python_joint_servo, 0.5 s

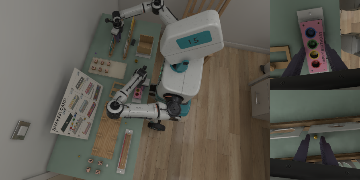R joints 98 46 -113 73 -80 75 35, 550 -349 33, 0 0 -100, -18 -98 0, 29. L joints 99 20 -107 131 87 -74 23, 264 50 37, 0 0 -100, -100 -5 0, 58. Torso joints 315. Base. Camera 223 479 1191, 5 -33 -94, -97 -25 3
right.servo_j([1.707, 0.810, -1.965, 1.281, -1.391, 1.315, 0.612])
right.gripper.move(0.029)
left.servo_j([1.723, 0.341, -1.869, 2.283, 1.520, -1.291, 0.406])
left.gripper.move(0.058)
torso.move(0.315)
base.move(0.000, 0.000, 0.000)

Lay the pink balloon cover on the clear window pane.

right.servo_j([1.673, 0.809, -1.969, 1.274, -1.403, 1.280, 0.610])
left.servo_j([1.711, 0.338, -1.882, 2.280, 1.500, -1.285, 0.410])
left.gripper.move(0.056)
